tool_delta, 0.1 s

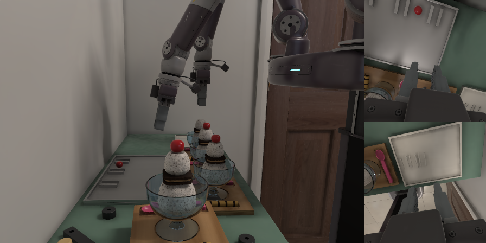R 77 104 1007, 0 100 0, -4 0 100, 31. L -68 149 771, -22 97 -3, -14 0 99, 26. Base. Camera 272, 0 18 98, 100 -1 0

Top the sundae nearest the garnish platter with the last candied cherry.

R500500500 L551483531505514482500 B500500500
